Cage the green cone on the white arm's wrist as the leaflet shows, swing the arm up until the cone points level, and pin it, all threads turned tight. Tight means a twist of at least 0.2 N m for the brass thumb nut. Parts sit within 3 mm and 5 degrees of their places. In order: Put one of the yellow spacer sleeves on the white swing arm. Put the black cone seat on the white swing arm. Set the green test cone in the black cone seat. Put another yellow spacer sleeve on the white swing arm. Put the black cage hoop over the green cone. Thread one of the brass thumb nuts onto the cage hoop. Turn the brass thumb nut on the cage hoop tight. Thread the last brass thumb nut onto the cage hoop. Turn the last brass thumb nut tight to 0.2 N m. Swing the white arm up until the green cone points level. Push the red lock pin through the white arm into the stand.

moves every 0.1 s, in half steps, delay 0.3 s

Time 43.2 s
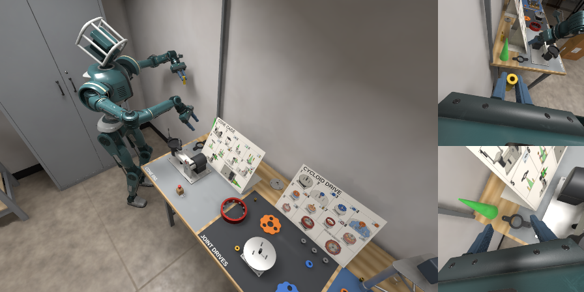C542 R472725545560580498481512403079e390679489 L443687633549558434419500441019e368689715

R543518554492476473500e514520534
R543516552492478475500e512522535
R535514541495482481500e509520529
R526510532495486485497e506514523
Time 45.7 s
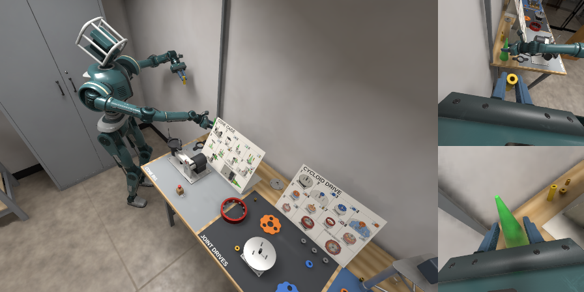C542 R507748573583553517520500402050e399696528 L443687633549558434419500441019e368688715

R500500498500500498475
hold
R500500500502502500500
hold
R498500502500500500500
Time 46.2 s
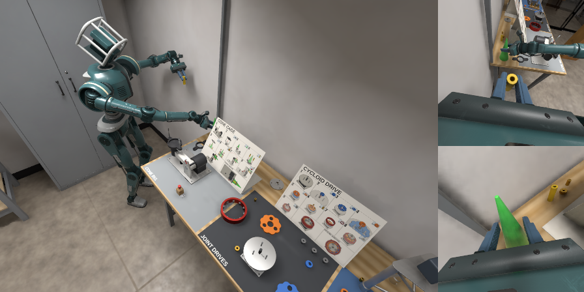C542 R507748573583553517520500402044e398697529 L443687633549558434419500441019e368688715

R500500500
hold
hold
R498476498
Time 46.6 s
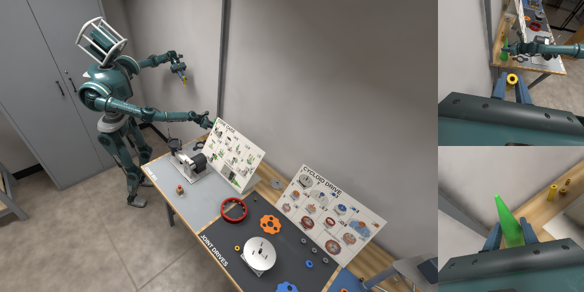C542 R507748573584553516519500402039e398697529 L443687633549558434419500441019e368688715

R493450493
R478434477500498502500e504456424
R462432464498496502500
R449436450
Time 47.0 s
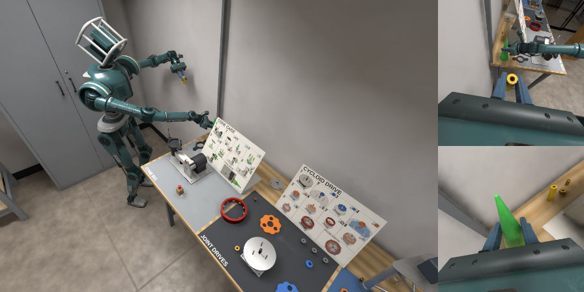C542 R507746573583553516519500402039e399696528 L443687633549558434419500441019e367688715

R440440445498496502500
R438440441499496504500
R438440441499496504500
R437440439498496502500e456456416
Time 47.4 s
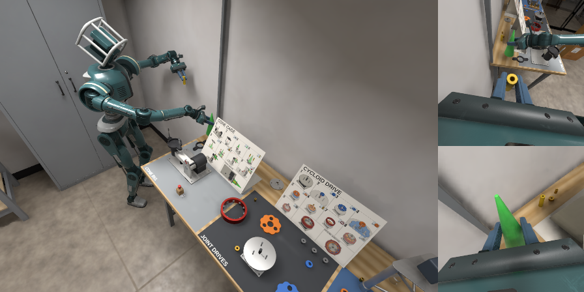C542 R501733567583553517521499402039e398687508 L443687633549558434419500441019e368689715

R437442439498496502500e451450421
R435444440499496504500e448458428
R435446440497496505500e440466433
R435450436498494502500e432468434
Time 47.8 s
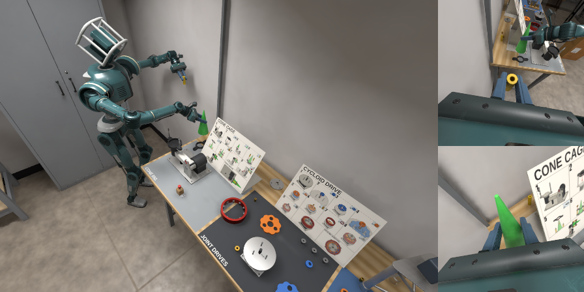C542 R486718552581555519524498403039e389678488 L443687633548558434419500441019e368688715

R432460434498494502500
R430470430499496504500
R429480428499496504500
R427492427496496503500
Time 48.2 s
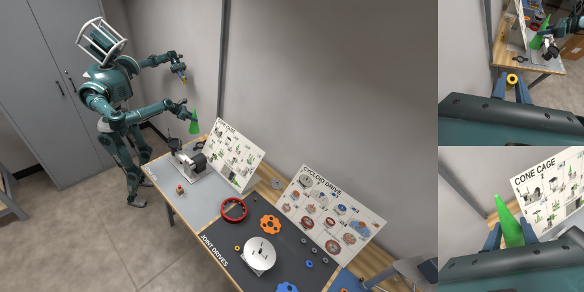C542 R473708540580557520526497404039e376670473 L443687633548558434419500441019e368689715

R429500428496496503500
R441508439499496504500
R458512454
R475510470
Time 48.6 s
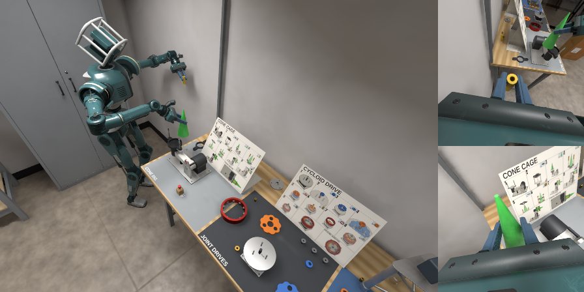C542 R455702523578559522530496405039e357668460 L443687633548558434419500441019e368689715

R485508484498498500500
R493504493
R495502497
hold
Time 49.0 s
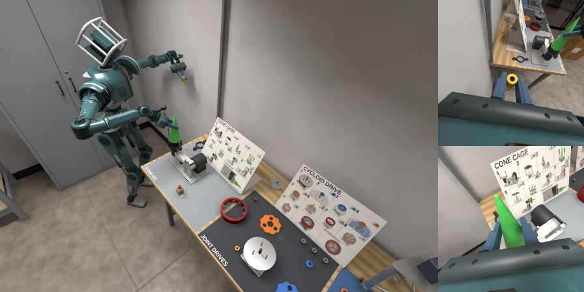C542 R445704513576560523532496405039e343670455 L443687633549558434419500441019e368689715

hold
hold
hold
hold
